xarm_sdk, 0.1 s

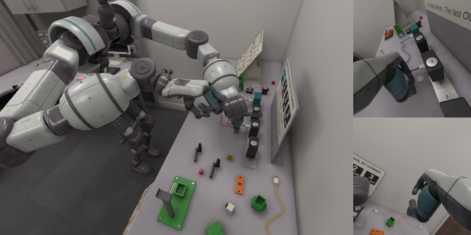R 740 -358 1119, 57 -9 -81, 81 -11 58, 7, tips 24 39 133, 26 78 135, 9 54 93. L 816 -83 796, 9 -7 -99, 15 -99 8, 0, tips 24 -47 133, 28 -66 135, 9 -55 82. Base. Camera 814 -751 1483, -34 66 -67, 92 37 -11
right.set_servo_cartesian([740.0, -358.4, 1118.6, 144.5, 0.5, 81.7])
right.set_gripper_position(49)
right.move_thumb(24.1, 38.7, 133.0)
right.move_index(26.2, 77.9, 135.4)
right.move_middle(8.9, 54.0, 93.0)
left.set_servo_cartesian([816.2, -82.7, 796.1, 175.2, -4.3, 8.7])
left.set_gripper_position(0)
left.move_thumb(24.3, -47.0, 133.0)
left.move_index(27.8, -65.6, 134.9)
left.move_middle(9.0, -55.2, 81.8)
base.move(0.0, 0.0, 0.0)

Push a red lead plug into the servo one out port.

right.set_servo_cartesian([740.0, -358.1, 1118.6, 144.5, 0.5, 81.8])
right.move_thumb(24.2, 38.7, 133.0)
right.move_index(25.9, 78.0, 135.4)
right.move_middle(8.9, 54.5, 92.7)
left.set_servo_cartesian([822.9, -82.9, 795.1, 176.8, -7.1, 13.1])
left.move_thumb(24.2, -50.5, 130.9)
left.move_index(28.0, -62.6, 133.4)
left.move_middle(9.0, -55.2, 81.7)
base.move(0.1, 0.0, 0.0)
